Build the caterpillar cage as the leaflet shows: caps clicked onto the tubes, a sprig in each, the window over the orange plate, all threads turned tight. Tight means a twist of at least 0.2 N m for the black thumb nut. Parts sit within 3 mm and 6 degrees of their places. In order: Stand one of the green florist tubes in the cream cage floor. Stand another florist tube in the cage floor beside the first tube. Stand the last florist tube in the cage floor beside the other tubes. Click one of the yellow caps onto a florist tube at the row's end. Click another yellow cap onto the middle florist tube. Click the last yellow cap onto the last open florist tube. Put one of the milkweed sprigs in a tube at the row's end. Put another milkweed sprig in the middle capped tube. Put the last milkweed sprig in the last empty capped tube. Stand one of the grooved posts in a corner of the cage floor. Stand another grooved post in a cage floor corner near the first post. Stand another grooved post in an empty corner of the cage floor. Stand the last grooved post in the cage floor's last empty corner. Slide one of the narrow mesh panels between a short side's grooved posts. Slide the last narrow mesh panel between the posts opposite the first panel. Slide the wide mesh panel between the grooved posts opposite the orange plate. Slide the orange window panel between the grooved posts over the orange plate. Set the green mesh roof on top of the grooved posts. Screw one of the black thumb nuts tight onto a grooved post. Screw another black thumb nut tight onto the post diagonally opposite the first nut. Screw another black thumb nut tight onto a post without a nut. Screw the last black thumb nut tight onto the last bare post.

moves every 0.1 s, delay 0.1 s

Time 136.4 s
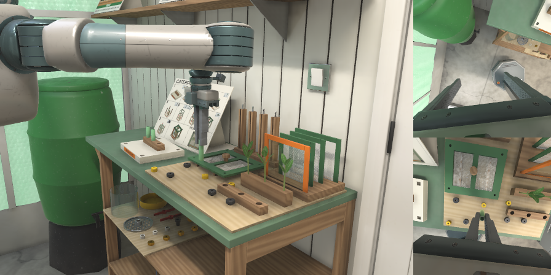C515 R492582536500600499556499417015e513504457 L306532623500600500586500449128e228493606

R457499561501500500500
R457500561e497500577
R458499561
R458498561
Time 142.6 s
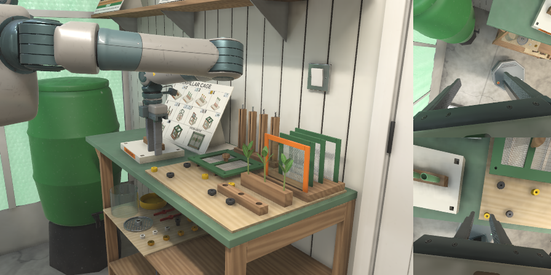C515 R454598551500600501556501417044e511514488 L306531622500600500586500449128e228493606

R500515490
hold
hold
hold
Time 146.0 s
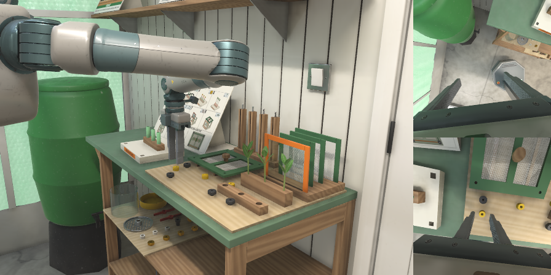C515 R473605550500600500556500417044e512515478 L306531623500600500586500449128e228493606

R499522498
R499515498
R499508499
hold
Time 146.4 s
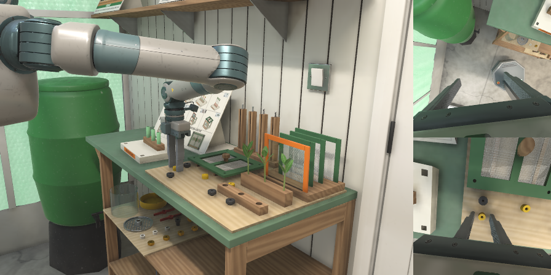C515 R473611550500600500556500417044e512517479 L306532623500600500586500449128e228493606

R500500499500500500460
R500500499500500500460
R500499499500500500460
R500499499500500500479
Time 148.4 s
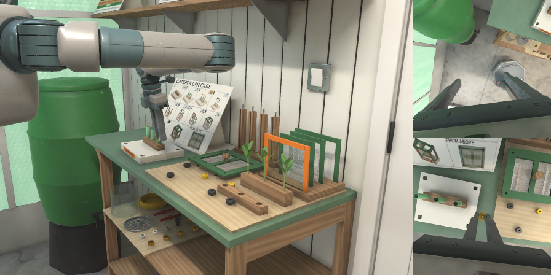C515 R455588579516598511555500417021e502508515 L306532623500600500586500449128e228493606

R469485562507500490500
R471488563507500491500e459491562
R473490561507499491500e458493557 Le502501502
R476491557506499492500
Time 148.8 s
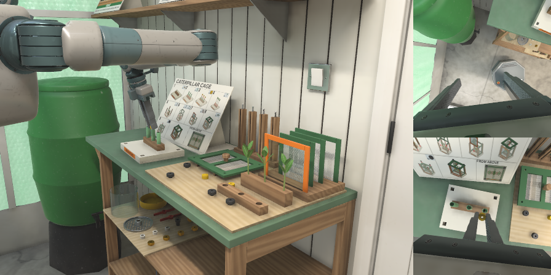C515 R445583600526595518555500417021e490505535 L306532623500600500586500449128e228493606

R480495547505499493500
R485500537504500494500
R490508524 L501499498
R494513515502500498500
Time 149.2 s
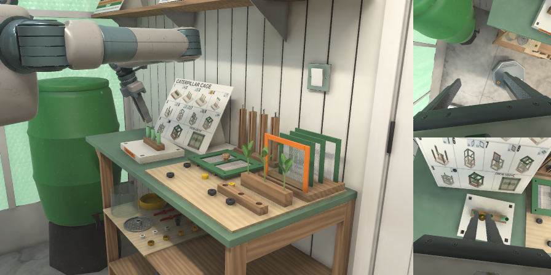C515 R438582615534592522556500417021e479505547 L306532623500600500586500449128e228493606

R497511507502500499500
R499506502
hold
hold
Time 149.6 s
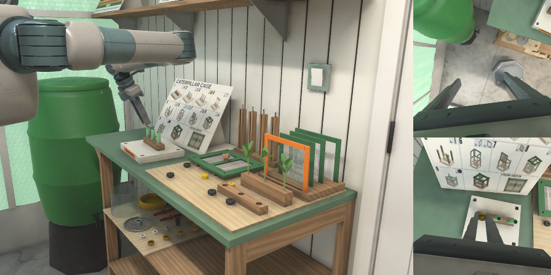C515 R437586618535591524556500417021e477507548 L306532623500600500586500449128e228493606

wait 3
R501500498
hold
R501499498
hold
hold
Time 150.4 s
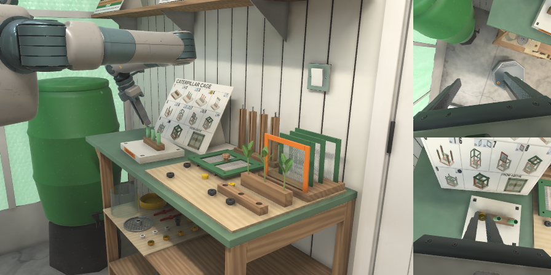C515 R437586618535591524556500417021e478507548 L306532623500600500586500449128e228493606

R500500499
R500503499
R500505498
R500506498
R501504499
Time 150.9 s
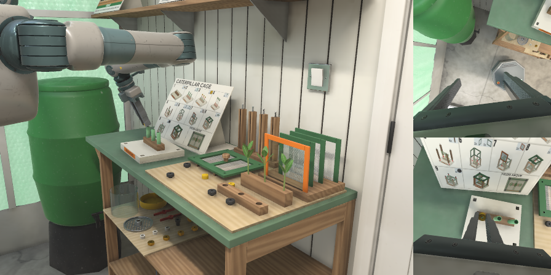C515 R437587618535591524556500417021e477508548 L306532623500600500586500449128e228493606

R503503500
R505501502
R505501501496500505500
R503501501492500512500
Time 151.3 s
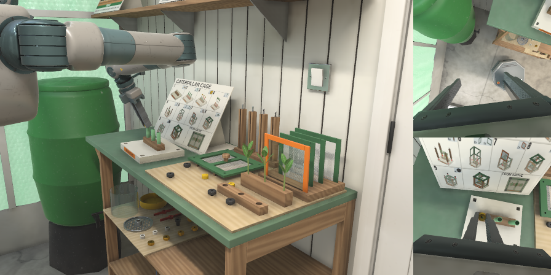C515 R438588619534591523556500417021e478509548 L306532623500600500586500449128e228493606

R502501500488500518500
R500502499487500521500
R499502498486500522500
R498502498487500522500
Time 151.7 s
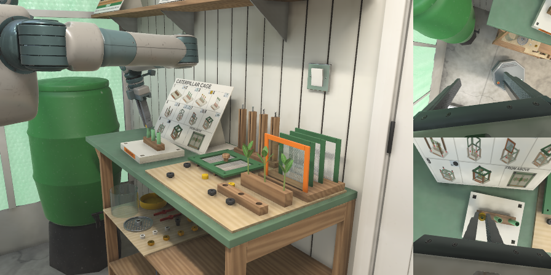C515 R439589619515598509556500417021e480511545 L306532623500600500586500449128e228493606

R498501498490500517500
hold
hold
hold
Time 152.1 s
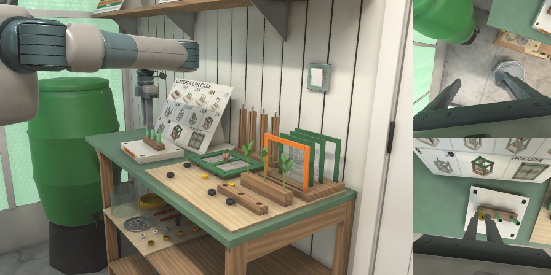C515 R438590619500600500556500417021e481513545 L306532623500600500586500449128e228493606

hold
R500501498
R501504498
R501508498
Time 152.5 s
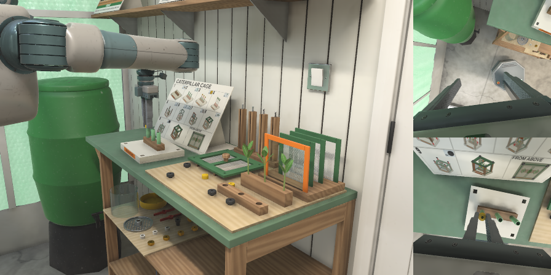C515 R438590619500600500556500417021e481514545 L306532623500600500586500449128e228493606

R501510499
R500509499
R500510498
R501510498
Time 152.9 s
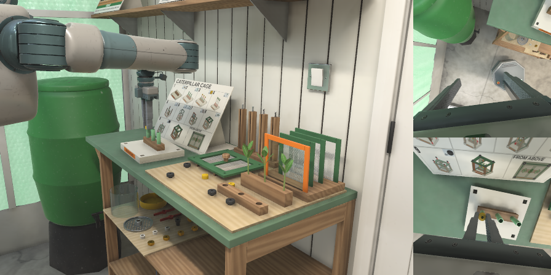C515 R438591619500600501556501417021e480514545 L306532622500600500586500449128e228493606

R501508498
R501504498
R500499498
R500498498
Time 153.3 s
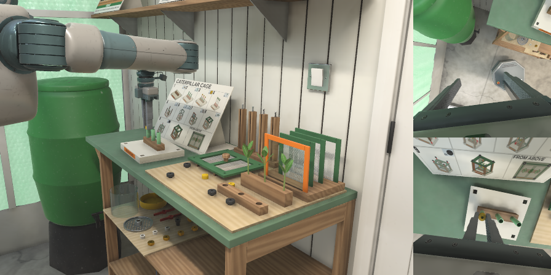C515 R438591619500600501556500417021e480514545 L306532623500600500586500449128e228493606

hold
R500498498
hold
hold
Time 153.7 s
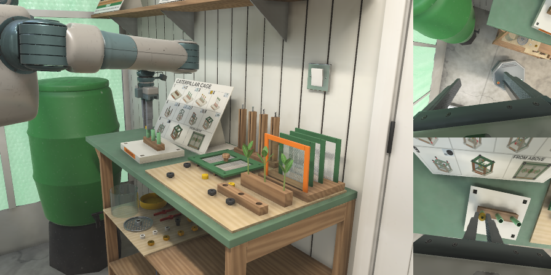C515 R438591619500600500556500417020e481514545 L306532623500600500586500449128e228493606

hold
R500499498500500500523
hold
hold
hold
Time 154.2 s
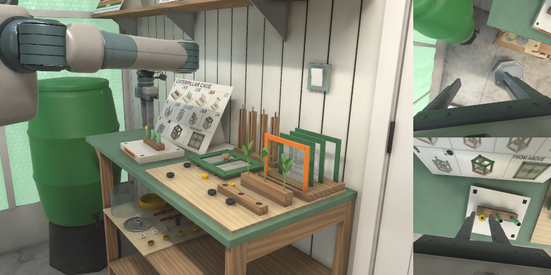C515 R438591619500600500556500417043e481514545 L306532623500600500586500449128e228493606

hold
hold
R501489498
R502480497
R505474490
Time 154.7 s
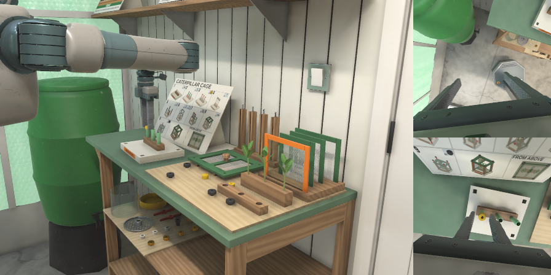C515 R438589619500600500556500417043e481513544 L306532623500600500586500449128e228493606

R510475481
R519483467
R527491454
R534498444
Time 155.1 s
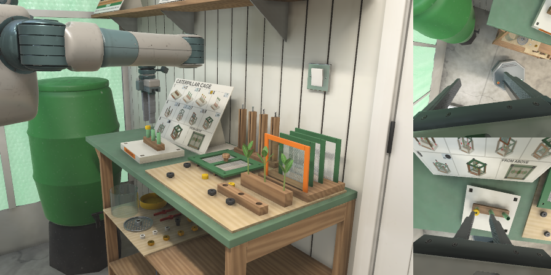C515 R443583610500600501556500417043e488509537 L306532623500600500586500449128e228493606

R537502439
R540504437
R540506436
R542507436
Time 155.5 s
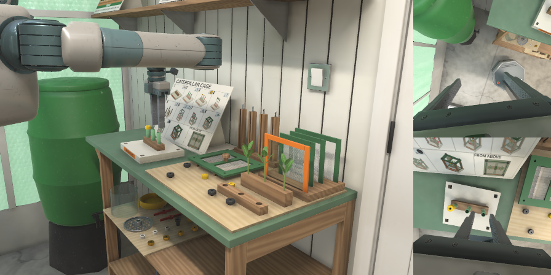C515 R456583591500600501556501417043e501510518 L306532623500600500586500449128e228493606

R542509437e527500436
R543512438
R542514439
R542516439
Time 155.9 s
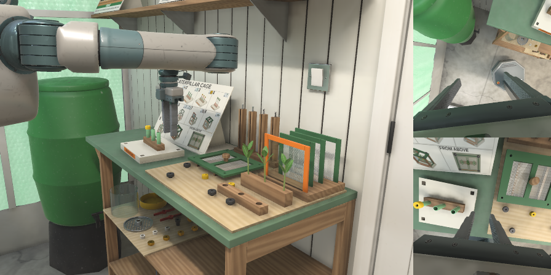C515 R469587572500600501556501417043e509510496 L306532623500600500586500449128e228494606

R542517439
R542517440499500500500
R542517440
R542516441
